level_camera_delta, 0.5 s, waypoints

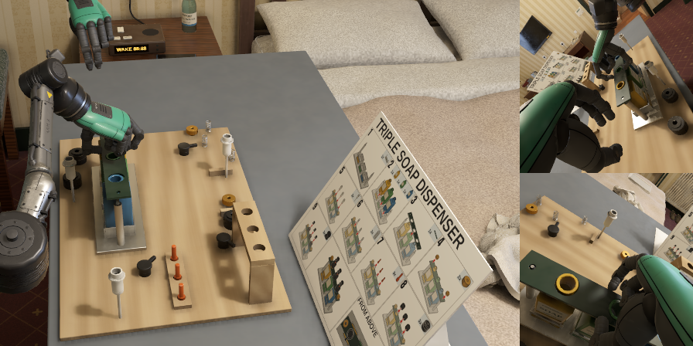R -246 780 1187, -3 99 15, 98 0 22, 23, tips 17 21 107, 18 72 108, 6 45 63, -10 43 56, -22 42 51. L -322 700 1415, 18 96 -23, -36 29 89, 31, tips 15 -23 124, 24 -70 125, 6 -70 125, -10 -40 66, -22 -39 59. Base. Camera 902, 2 56 82, 100 -4 0

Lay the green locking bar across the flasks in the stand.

R499502500500500500485t501515495i501486494m500500501r501500501l500500501 L500500499501498500501t500500500i500500500m500500500r500500500l500500500 B500500500
